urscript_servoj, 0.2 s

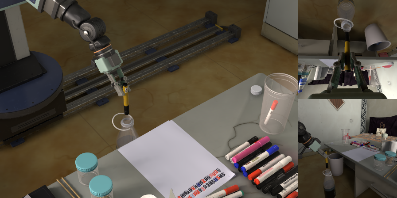R joints -22 64 30 3 -16 -30 25, 594 190 468, 58 9 -81, -15 99 0, 15. Torso joints 376. Camera 1593 -446 1446, -61 45 -65, 60 80 -1
servoj([-0.3907, 1.1224, 0.030, 0.003, -0.2812, -0.5192, 0.4388])
rq_move(215)
set_torso([0.376])

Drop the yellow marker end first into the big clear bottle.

servoj([-0.3891, 1.0781, 0.035, 0.008, -0.3017, -0.4773, 0.4618])
rq_move(255)
